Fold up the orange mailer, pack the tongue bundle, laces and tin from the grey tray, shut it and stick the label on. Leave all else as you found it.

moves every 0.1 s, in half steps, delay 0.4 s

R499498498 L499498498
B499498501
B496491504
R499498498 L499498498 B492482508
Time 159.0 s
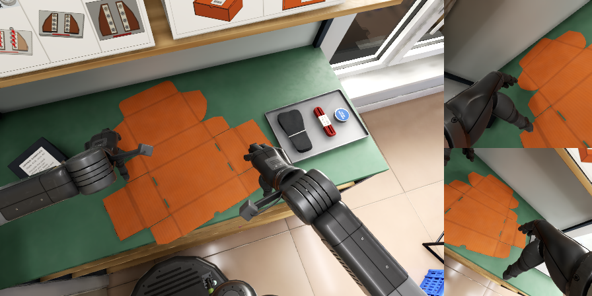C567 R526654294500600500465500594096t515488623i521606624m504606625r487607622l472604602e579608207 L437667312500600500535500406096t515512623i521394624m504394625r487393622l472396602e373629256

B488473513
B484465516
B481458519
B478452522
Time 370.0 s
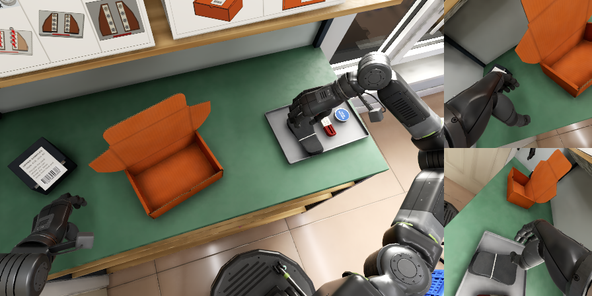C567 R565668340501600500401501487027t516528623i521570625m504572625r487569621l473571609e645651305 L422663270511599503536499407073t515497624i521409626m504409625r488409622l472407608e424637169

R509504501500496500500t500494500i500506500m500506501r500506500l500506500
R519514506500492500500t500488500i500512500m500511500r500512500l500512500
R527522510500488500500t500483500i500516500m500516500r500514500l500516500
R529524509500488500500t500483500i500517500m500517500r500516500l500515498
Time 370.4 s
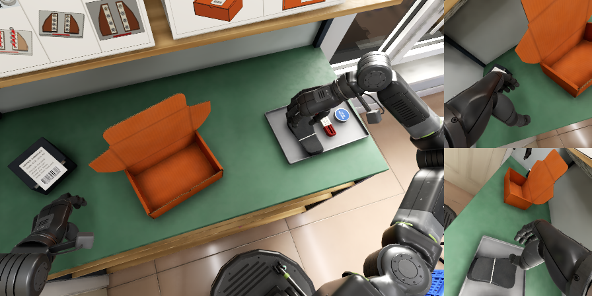C567 R564666338501600500401501490033t515523624i521571626m504571625r487571621l473573609e645650305 L422663270511599503536499407073t515497624i521409626m504409625r488409622l472407608e424637169

R526526508500486500500t500488500r500512500
R524528508500486500500m500506500l500504498
R522528509500488500500
R520528508500488500500
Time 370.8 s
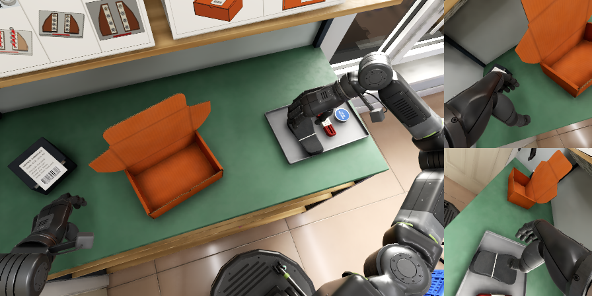C567 R568669340501600500401501484059t515510625i521584626m504584625r487584622l472588609e646651304 L422663270511599503536499407073t515497624i521409626m504409625r488409622l472407608e424637169

R517532505502488499500
R514534503502488499500
R511534502500492500500
R508534499
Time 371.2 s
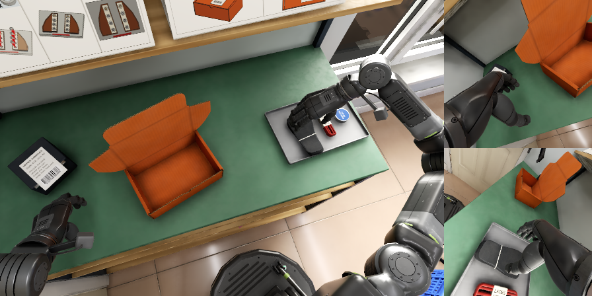C567 R572676342501600500403501475077t515501625i521593626m504593625r487594622l473591608e648651303 L422663270511599503536499407073t515497624i521409626m504409625r488409622l472407608e424637169

R504532499
R501526497
R499524498
R499524498
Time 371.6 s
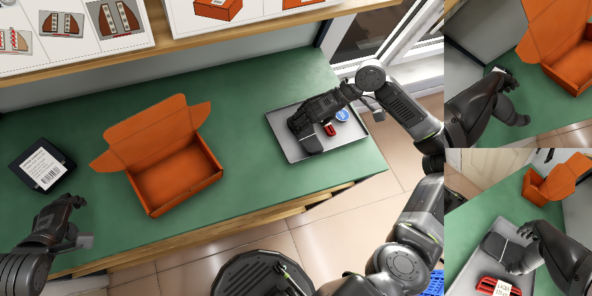C567 R575683343501600500405501468077t515501625i521593626m504593625r487594622l473591608e649652302 L422663270511599503536499407073t515497624i521409626m504409625r488409622l472407608e424637169

R501526497
R501522497
R499516498
R499512498
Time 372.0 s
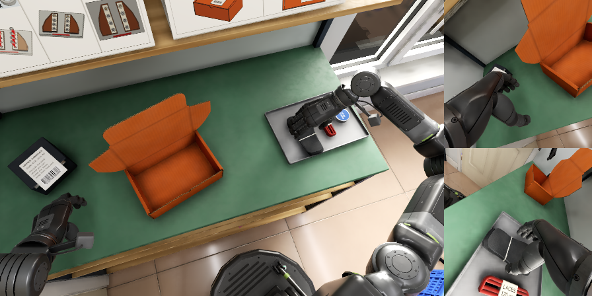C567 R575689343501600500405501468077t515501625i521593626m504593625r487594622l473591608e650652301 L422663270511599503536499407073t515497624i521409626m504409625r488409622l472407608e424637169

R499506498
hold
hold
Rm500499501r500499500l499499501
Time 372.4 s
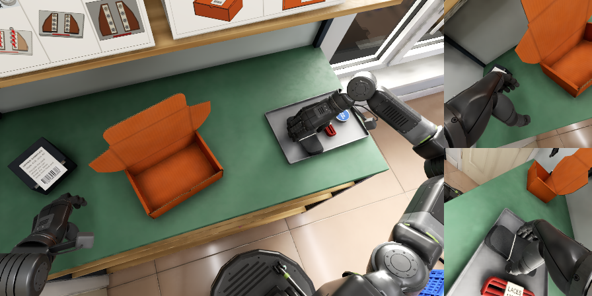C567 R575694343501600500405501468077t515501625i521593626m504592625r487594622l473591608e651653300 L422663270511599503536499407073t515497624i521409626m504409625r488409622l472407608e424637169

Rt500506500i500495500m500493501r500493500l499493501
Rt500511500i500489500m500488501r500488500l500488501
Rt500511500r500488500l500488500
Rt500510500i500490500m500488500r500488500l500490499
Rt500510500i500489500m500488500r500488500l500497500
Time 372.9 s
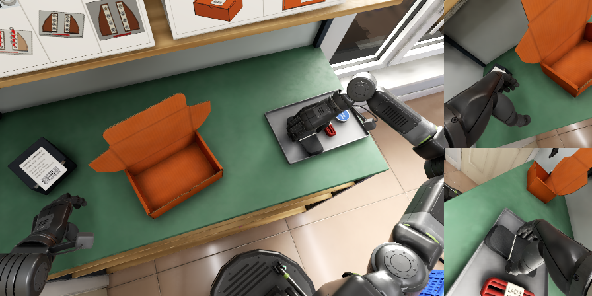C567 R575694343500600500405500468076t515501625i521593626m504592625r487593622l473590609e651653300 L422663270511599503536499407073t515497624i521409626m504409625r488409622l472407608e424637170

Rt500510500i500489500m500488500r501489500l500497500
Rt499498500i500489500m500495500r501499500
Ri500494499m500494499
Rt499500499i500497499m500498499r500499499l500497500
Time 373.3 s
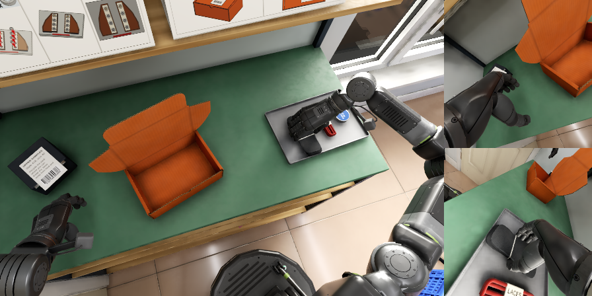C567 R575694343500600500405500468058t515509625i521583626m504581625r487582622l473575609e651653300 L422663270511599503536499407073t515497624i521409626m504409625r488409622l472407608e424637170

Rt500509500i500495499m500497499r500499499
Rt500515499i500493499m500496499r500498500
Rt501517499i500492499
hold
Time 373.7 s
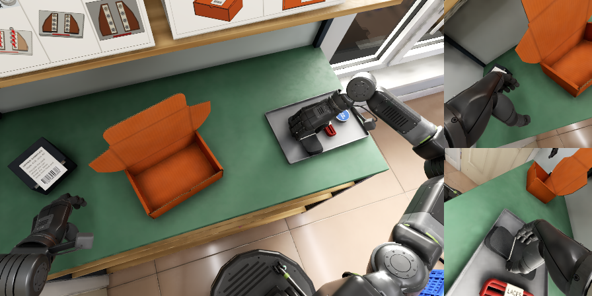C567 R575694343500600500405500468057t515504625i521576626m504575626r488579622l473574609e651653300 L422663270511599503536499407073t515497624i521409626m504409625r488409622l472407608e424637170

Rt500515499i500490499m500494499l500498500
hold
Rm500493499
Ri500490499l500499500
Rt500519498i500488498m500492498r500497499l500499500
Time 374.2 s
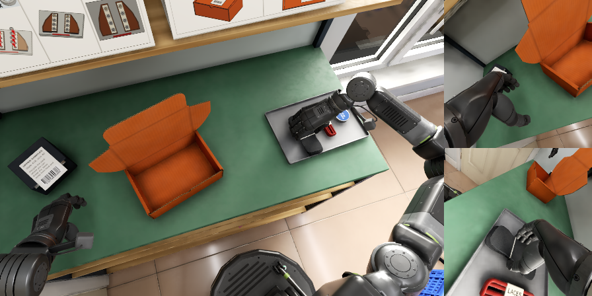C567 R575694343500600500405500468051t516509624i521576625m504575625r487578622l473571609e651653300 L422663270511599503536499407073t515497624i521409626m504409625r488409622l472407608e424637170

Rt501526496i500484497m500490498
Rt501527496r500497499l500499500
Rt501527496i500484497m500490498r500497500l500498500
Ri499483497m500490498
Rm500489498l500498500
Rt501526495r500497500l500498500
Rt501528495i500482496m500489497l500498500
Rt502540489i500476493m500485496r500495499
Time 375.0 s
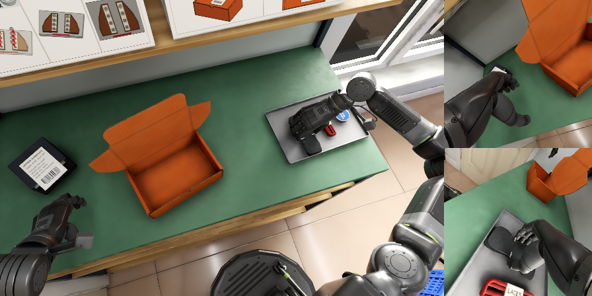C567 R575694343500600500405500468046t516512624i521574626m504573626r487576621l473568609e651653300 L422663270511599503536499407073t515497624i521409626m504409625r488409622l472407608e424637170

Rt503542488i500475493l500499500
Rt503542487m501485495r500495499l500499500
Rt503541487i499475492m501485495l500498500
Rt503541486i499474492m501484495l500497500
Rt502541486m500483495l500497500
Rt502541486i500474492
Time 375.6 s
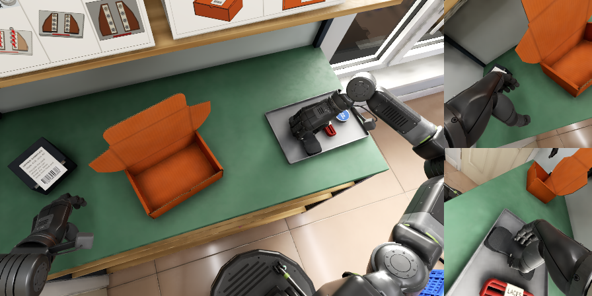C567 R575694343500600500405500468040t516515624i521571626m504571626r487574621l473565609e651653300 L422663270511599503536499407073t515497624i521409626m504409625r488409622l472407608e424637170

Rt502537489i500476493m500485496l500498500
R504502501t501531492i500479494m501486496l500498500
R504500501t500525495i500483496m501488497r500498500
R504496499t499520497i500485497m500489498r500499500
R504492499t499516498i500487498m500490498l500499500
R502488499t499515498i500489498m500491498
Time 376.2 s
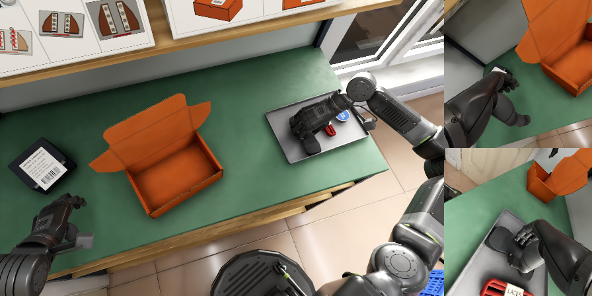C567 R575694343500600500405500468038t517516624i520570626m504569626r487573621l473562609e651653300 L422663270511599503536499407073t515497624i521409626m504409625r488409622l472407608e424637170

R501484497t500514498i500490498
R499478498
R499476498t500519498i500489497
R499474498t501525497i500487497m500490497
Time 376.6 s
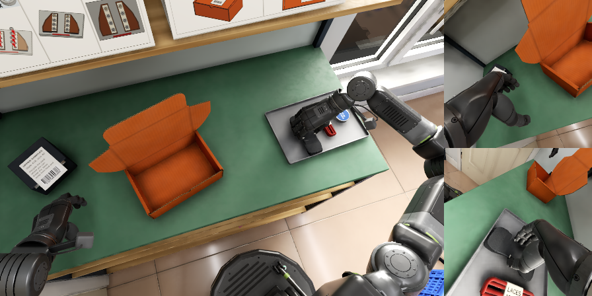C567 R575693343501600500405501468043t516511625i521570626m504569627r487572621l473560609e651653300 L422663270511599503536499407073t515497624i521409626m504409625r488409622l472407608e424637170

R501472497t501532495i500483496m500488496r500498500
R501472497t502534494i500483495
R499476498t501532494
R499486496t501528495i499485496m500489496r500499500
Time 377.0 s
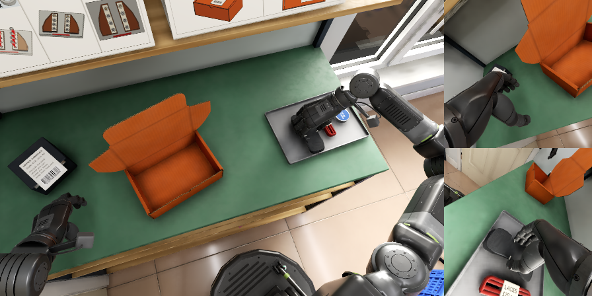C567 R575690343501600500405501468045t515508625i521569627m504569627r487572621l473559609e650653301 L422663270511599503536499407073t515497624i521409626m504409625r488409622l472407608e424637169

Rt501524497i499487497m500490497
R501496497t501522497i499489497m500491497
Rt501520498i500489497
Rt501519498i500490497m500491497
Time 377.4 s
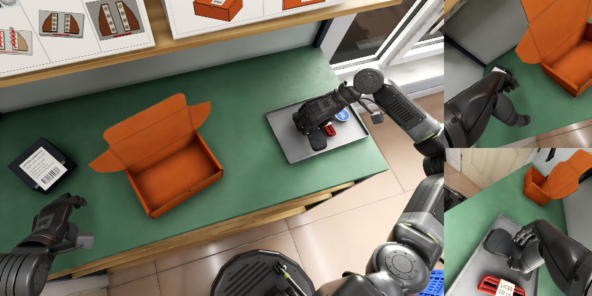C567 R575685343501600500405501468041t515511625i521568626m504568627r487570621l473559609e650652301 L422663270511599503536499407073t515497624i521409626m504409625r488409622l472407608e424637169

Rt501518498
Rt501520498
R497488497500502500500t502526496i500486496m500490496r500499500
R488460496500504500500t502536493i500482495m501487495r500498500
R474436492500510500500t503540491i499480494m501486495
R451438488500524500500r500498500
R430454483500534500500t503535492i499482495m500487496r500498500e477494519
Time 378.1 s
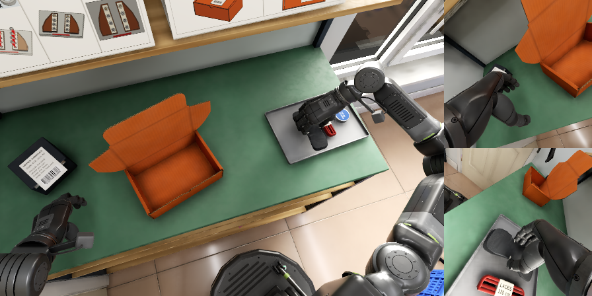C567 R575684343501600500405501468044t515509625i521569626m504568627r487569621l473559609e650652301 L422663270511599503536499407073t515497624i521409626m504409625r488409622l472407608e424637169

R419466482500538500500t502532493i500483495m500488496
R417470481500538500500t502528495i500484496m500489496
R416474479501538502500t501525496i500485496
R418476478501538502500t501523497i500487497m500490497
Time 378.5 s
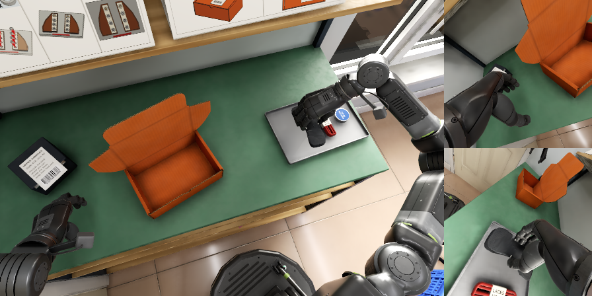C567 R570675342501600500403501476040t515513625i521567626m505568627r487568621l473559609e646652304 L422663270511599503536499407073t515497624i521409626m504409625r488409622l472407608e424637169

R418480474501538502500t501521497i500488497
R417486470500538500500t501521497
R418492468500538500500
R420494467500538500500i499488497e436490529
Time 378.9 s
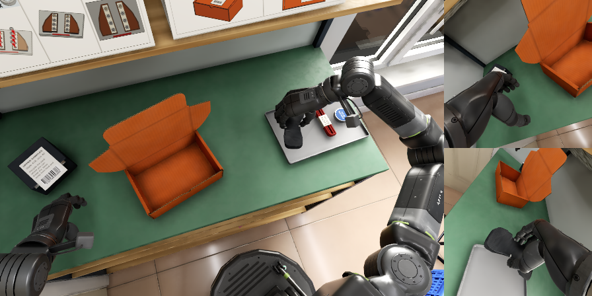C567 R553669339501600500400501503041t515512625i521568626m505568627r487568621l473559609e639652309 L422663270511599503536499407073t515497624i521409626m504409625r488409622l472407608e424637169

R420496465500540500500t501526496i499486496m500489496e427486528
R420498465501540502500t502528496i499485496r500498500e418486525
R419498463501538502500t502529495
R419498463500538500500m500489496
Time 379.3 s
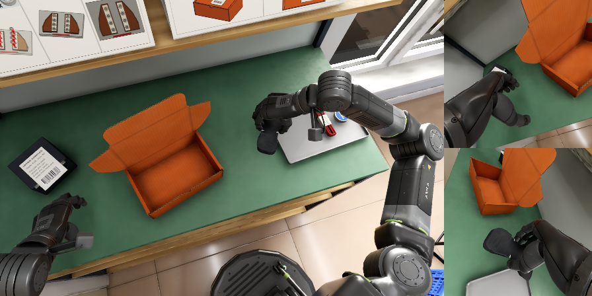C567 R536666334501600500405501530043t515510625i522568627m505568627r487567621l473559609e628651316 L422663270511599503536499407073t515497624i521409626m504409625r488409622l472407608e424637169

R420498465500538500500t502529495r500498499
R420498465500538500500
R420498465501538502500
R420496465501536502500
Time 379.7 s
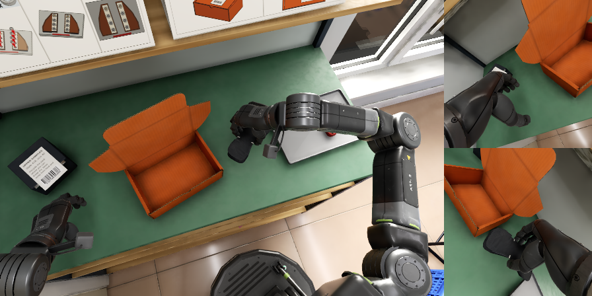C567 R519666327501600500416501555042t515510625i521568626m504568627r487567622l473559609e611649321 L422663270511599503536499407073t515497624i521409626m504409625r488409622l472407608e424637169

R421498464500530500500e397478484
R421498464500520500500t502528495e405478479
R422500466500510500500
R425504467
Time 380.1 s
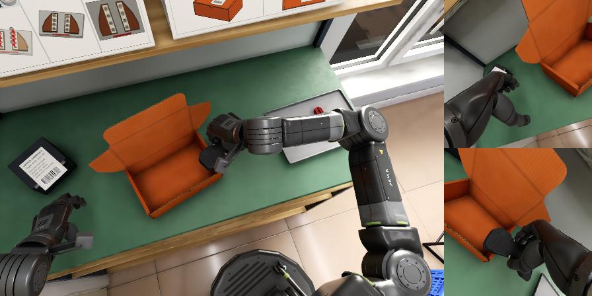C567 R502666320501600499434501575042t515511625i521568626m504568627r487566621l473559609e589645323 L421663270511599503536499407073t515497624i521409626m504409625r488409622l472407608e424637169

R429518468
R439538473501500502500
R460562483t501527496
R482576492
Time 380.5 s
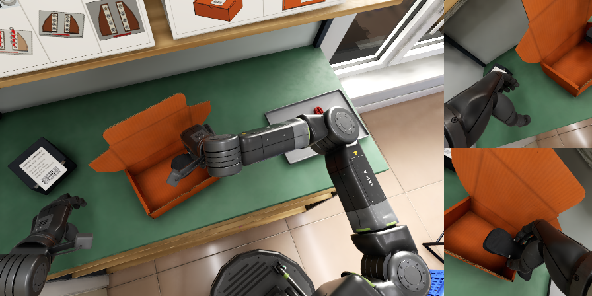C567 R485666313501600499447501585042t515511625i521568626m504568627r487566621l473559609e569641318 L421663270511599503536499407073t515497624i521409626m504409625r488409622l472407608e424637169

R497584499e503542501
R503578501e505538502
R504560499e505530502
R503540497
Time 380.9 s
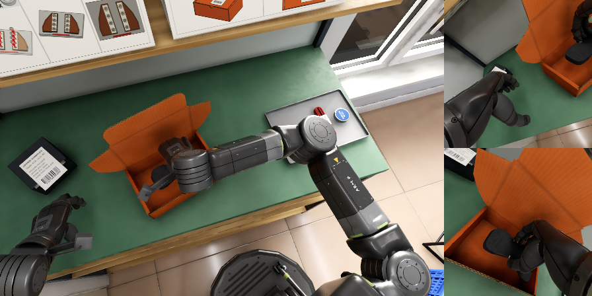C567 R472674307501600499447501585042t515511625i521568626m504568627r487566621l473559609e557645314 L421663270511599503536499407073t515497624i521409626m504409625r488409622l472407608e424637169

R502522499
R503512501
hold
hold
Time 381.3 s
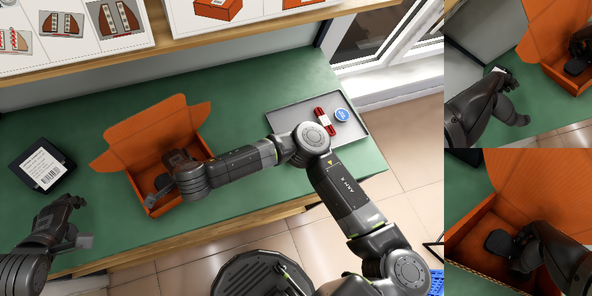C567 R471690307501600499447501585042t515511625i521568626m504568627r487566621l473559609e558653314 L422664270511599503536499407073t515497624i521409626m504409625r488409622l472407608e424637169

Rr500500501
Rt501522497i500491498m500495497r500504501l499504501
Rt500508500i500507500m500509499r500515502l497518502
Rt500494500i500521500m500518499r500522502l499529500
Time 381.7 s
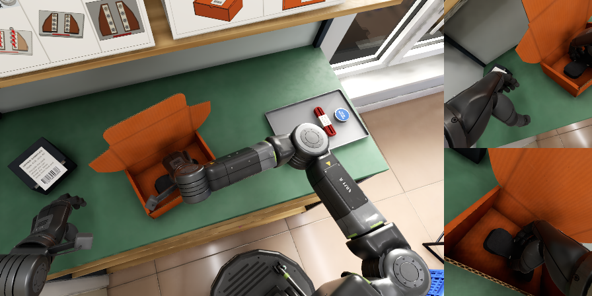C567 R471693307501600499447501585042t515511625i521568626m504568627r487565621l473559609e558654314 L421663270511599504536499407073t515497624i521409626m504409625r488409622l472407608e424637169

Rt500490499i500522498m500522498r500520501l501528497
Rt500489499i500518497m500519497r500518499l500518496
Rt500493499i500508498m500510498r500510499l501508497
Rt500498500i500502500m500502500r500505499
Ri500498501l501502499
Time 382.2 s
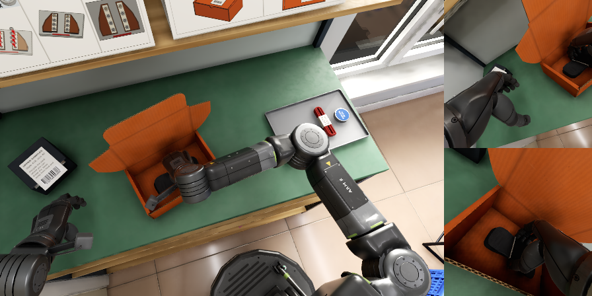C567 R471693307501600499447501585058t515508625i521582627m504581627r487582623l470582611e558654314 L421663270511599503536499407073t515497624i521409626m504409625r488409622l472407608e424637169

R502478499r500499500
R502448499t500502500i500497500m500499500r500499500l500498501
R502418499t500508500i500493500m500494500r500493500l500493501
R504404499t500512500i500488500m500488500r500488500l500489501
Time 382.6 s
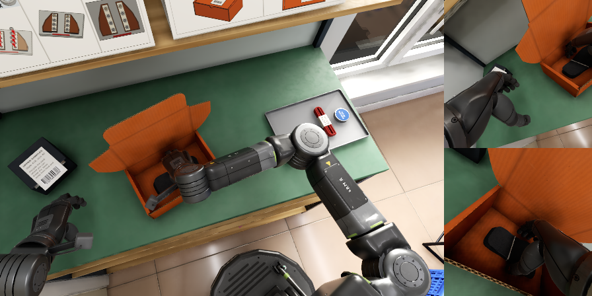C567 R471693307501600499447501585079t515500624i521594625m504594625r487594622l472593608e558655314 L421663270511599503536499407073t515497624i521409626m504409625r488409622l472407608e424637169

R515402505t500512500i500488500m500488500r500488500l500495500e502446499
R533410516t500504500i500495500m500494500r500495500l500496500e519450506
R558436530t500504500i500496500m500495500r500496500e545470518
R578466540t500499500i500499500m500499500e567492527
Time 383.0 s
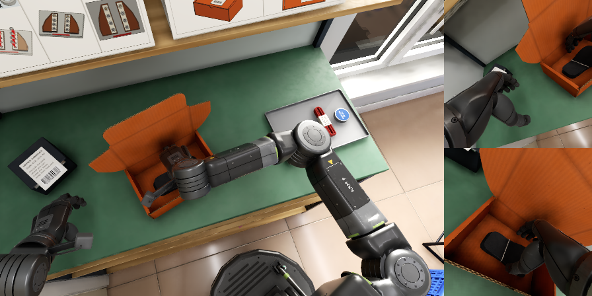C567 R471682307501600499447501585070t515504624i521589625m504590625r487590622l473587609e557650314 L421663270511599503536499407073t515497624i521409626m504409625r488409622l472407608e424637169

R590490549t500509500i500495500m500497500e585508531
R590498551t500502500i500499500e590510527
R592500548500492500500t500507500i500496500m500497500
R591500546500478500500t500498500i500501500m500499500
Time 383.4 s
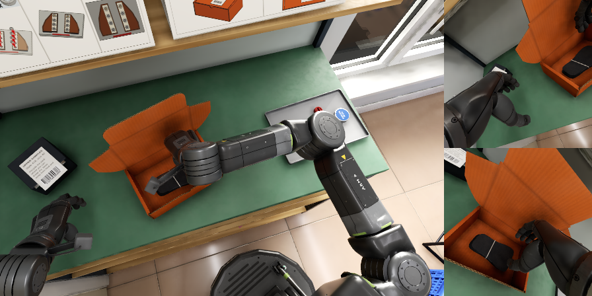C567 R479666311500600499447501585052t515513624i521580625m504580625r487581622l473582609e562641316 L421663270511599504536499407073t515497624i521409626m504409625r488409622l472407608e424637169

R593500547500468500500
R593502547500464500500m500501500
R596500544500462500500
R597498540501460502500i500501500
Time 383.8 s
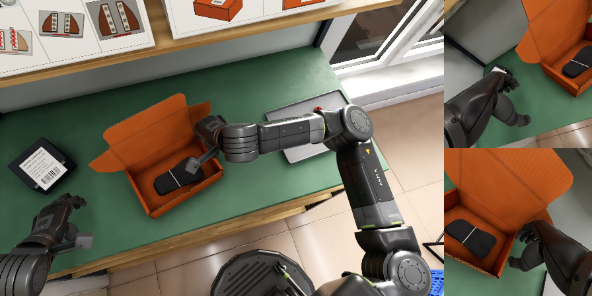C567 R497666321500600499444501583044t515518624i521576625m504578625r487579622l473581609e581643321 L421664270511599503536499407073t515497624i521409626m504409625r488409622l472407608e424637169

R599498533501460502500
R599498528500460500500e610508469
R601498526500460500500
R601496526500460500500
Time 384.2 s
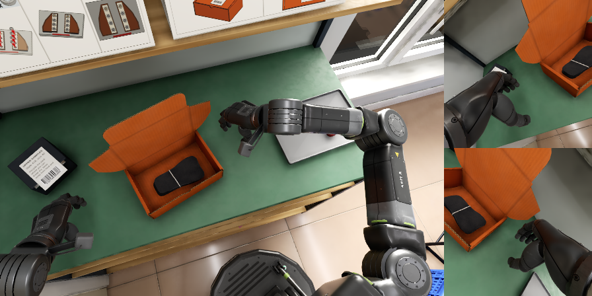C567 R516667331500600499424500565048t515515624i521578625m504578625r487579622l473581609e605648322 L422663270511599503536499407073t515497624i521409626m504409625r488409622l472407608e424637169

R598496524501462502500
R598498524500462500500
R598498524500460500500
R601498526502460499500
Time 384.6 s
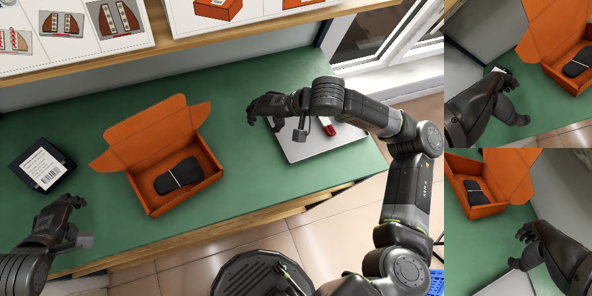C567 R537666337499600500409499541048t515515624i521578625m504578625r487579622l473581609e627650316 L422663270511599503536499407073t515497624i521409626m504409625r488409622l472407608e424637169

R601498526502460499500
R601498526500460500500
R600496524500460500500
R600498524500460500500
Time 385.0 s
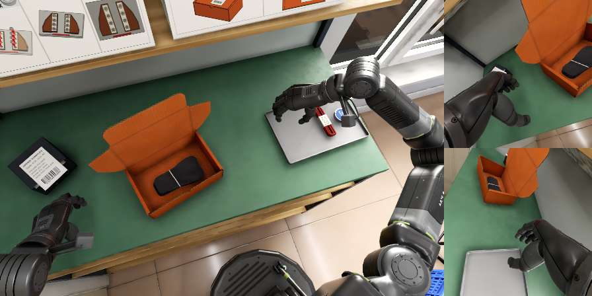C567 R557666342498600499401498515048t515515624i521578625m504578625r487579622l473581609e642651308 L422663270511599503536499407073t515497624i521409626m504409625r488409622l472407608e424637169

R600498524502460499500
R598498524502460499500
R570498517500470500500e492494507
R530498506
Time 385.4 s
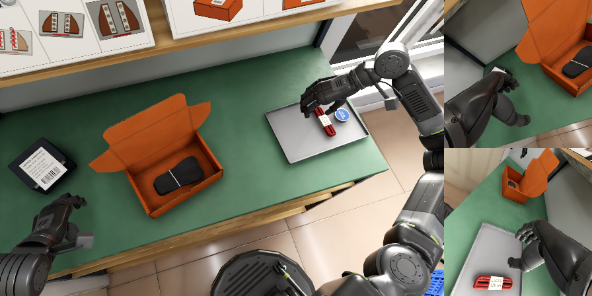C567 R578666348498600499401498487048t515515624i521578625m504578625r487579622l473581609e648650303 L422663270511599503536499407073t515497624i521409626m504409625r488409622l472407608e424637170

hold
hold
hold
hold
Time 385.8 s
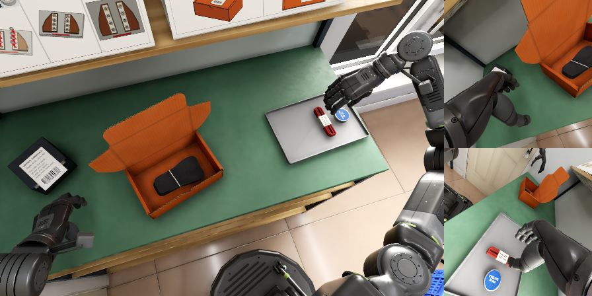C567 R595666352496600499407496464048t515515624i521578625m504578625r487579622l473581609e648650303 L422663270511599503536499407073t515497624i521409626m504409625r488409622l472407608e424637169

hold
R499496498
hold
R499496498
hold
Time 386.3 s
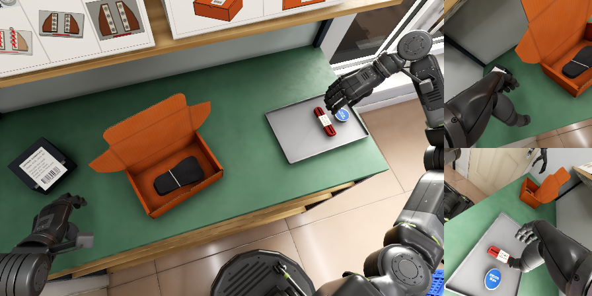C567 R595666352497600499407497464048t515515624i521578625m504578625r487579622l473581609e648649303 L422663270511599503536499407073t515497624i521409626m504409625r488409622l472407608e424637169

hold
R499524503t500501500r500497500l500497500
R498550507502502499500t500505500i500497500m500499500
R498566507500504500500t500502500i500498500m500498500r500498500l500499500
R499564504500504500500t500504500r500499500l500499500
R501566502t500508499i500496500m500497500
R498562501t500499500i500499500m500499500
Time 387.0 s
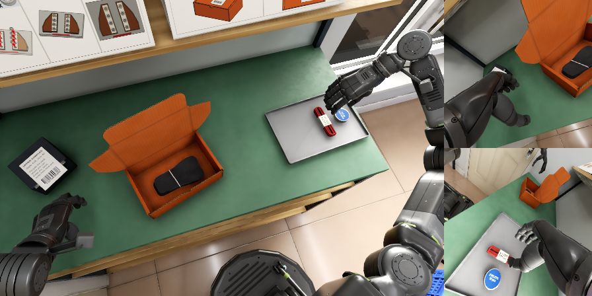C567 R594668353497600499407497464048t515515624i521578625m504578625r487579622l473581609e648650303 L422663270511599503536499407073t515497624i521409626m504409625r488409622l472407608e424637169

R499556498t500498500
R499544498
R501530497i500501500
R499520498
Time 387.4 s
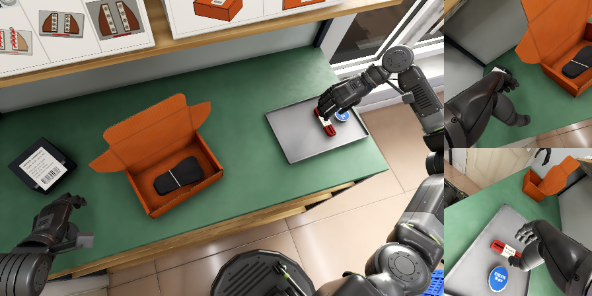C567 R594682354498600499406497466041t515520624i521576625m504576625r487577622l473578609e650651300 L422663270511599503536499407073t515497624i521409626m504409625r488409622l472407608e424637169

hold
R499502498
hold
Rt500505500i500495500m500495500r500495500l500496500
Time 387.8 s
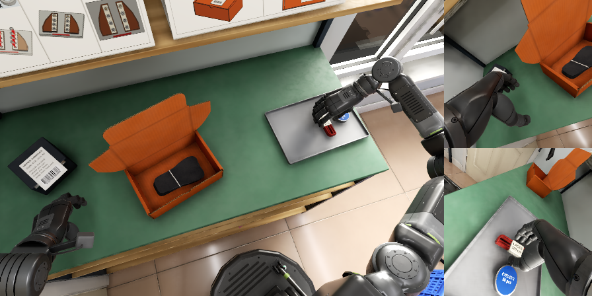C567 R594692354498600499406497466042t515518624i521575625m504576625r487576622l473578609e652652299 L422663270511599503536499407073t515497624i521409626m504409625r488409622l472407608e424637169

hold
Ri500495500m500495500r500495500
Rt500504500i500495500m500495500r500495500l500496500
Rt500504500i500495500m500495500r500495500l500496500
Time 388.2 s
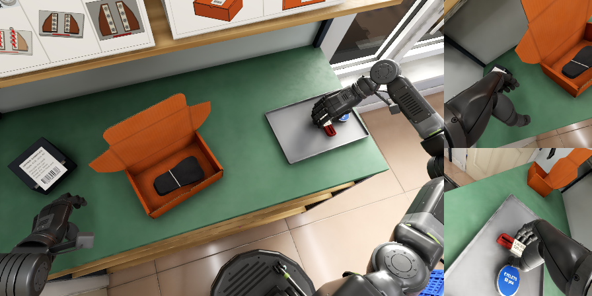C567 R594694354498600499406497466042t515518624i521576625m504576625r487576622l473578609e652652299 L422663270511599503536499407073t515497624i521409626m504409625r488409622l472407608e424637169

Rt500504500i500495500m500495500r500495500l500496500
Rt500504500i500495500m500495500r500495500l500495500
Rt500502500i500499500m500499500r500494500l500494500
Rt500507498i500497499m500499499l500494500
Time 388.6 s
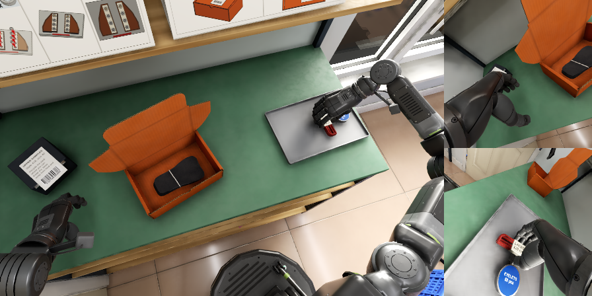C567 R594693354498600499406497466032t515523624i521570625m504570625r487571622l473574609e652652299 L422663270511599503536499407073t515497624i521409626m504409625r488409622l472407608e424637169

Rt501512497i500496499m500499499r500498499
Rt501514496i500494498m500498498r500498499
Rt500513497i499493498m500496499l500498500
Ri499492498
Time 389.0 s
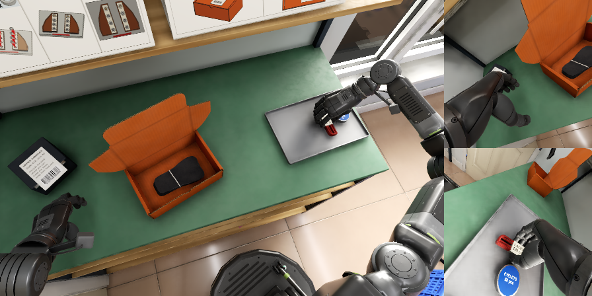C567 R594693354498600499406497466026t515525625i521566626m504566626r487565622l473568610e652652299 L422663270511599503536499407073t515497624i521409626m504409625r488409622l472407608e424637169

hold
hold
R499490496t499511497
R499482496
